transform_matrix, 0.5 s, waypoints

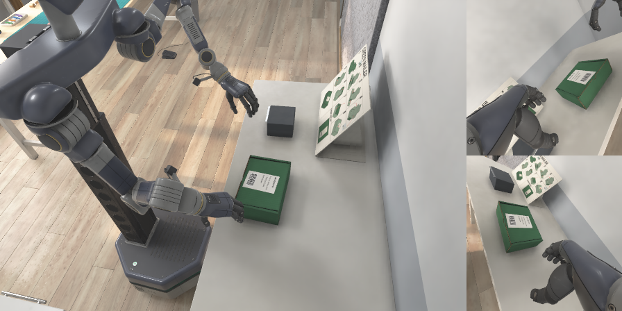R 486 -229 185, 1 0 -100, 78 62 1, 70, tips 15 5 124, 21 89 125, 4 89 125, -13 90 121, -28 91 109. L 438 227 187, 30 -16 -94, -84 43 -34, 70, tips 15 -4 124, 21 -89 126, 4 -89 125, -13 -89 122, -27 -90 109. Base. Camera 709 -662 973, -24 63 -74, 96 26 -8
right matrix: -0.622 0.783 0.006 0.486 0.783 0.622 0.004 -0.229 -0.001 0.007 -1.000 0.185; gripper: 0.070; thumb: 0.015 0.005 0.124; index: 0.021 0.089 0.125; middle: 0.004 0.089 0.125; ring: -0.013 0.090 0.121; little: -0.028 0.091 0.109
left matrix: -0.453 -0.840 0.298 0.438 -0.892 0.425 -0.156 0.227 0.005 -0.336 -0.942 0.187; gripper: 0.070; thumb: 0.015 -0.004 0.124; index: 0.021 -0.089 0.126; middle: 0.004 -0.089 0.125; ring: -0.013 -0.089 0.122; little: -0.027 -0.090 0.109
base: 0.000 0.000 0.000

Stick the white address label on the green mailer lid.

right matrix: -0.586 0.810 0.000 0.479 0.810 0.586 0.002 -0.245 0.002 0.001 -1.000 0.187
left matrix: -0.453 -0.840 0.298 0.438 -0.892 0.425 -0.156 0.227 0.004 -0.336 -0.942 0.187; thumb: 0.015 -0.004 0.125; middle: 0.004 -0.090 0.125; ring: -0.013 -0.090 0.122; little: -0.027 -0.092 0.109
